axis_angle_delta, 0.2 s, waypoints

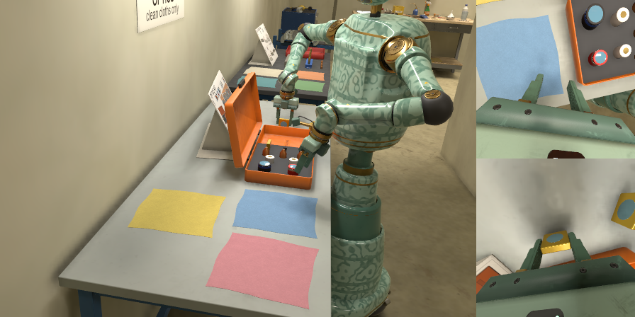R 211 -370 42, 0 1 -100, -86 50 0, 50. L 374 294 125, 23 -25 -94, -73 -68 0, 48. Base. Camera 901 1540 726, -22 -89 -40, -97 22 5

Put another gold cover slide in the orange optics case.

right position: 0.2 -0.1 1.9; gripper: 4.0
left position: 0.0 0.0 0.0
base: 0.0 0.0 0.0
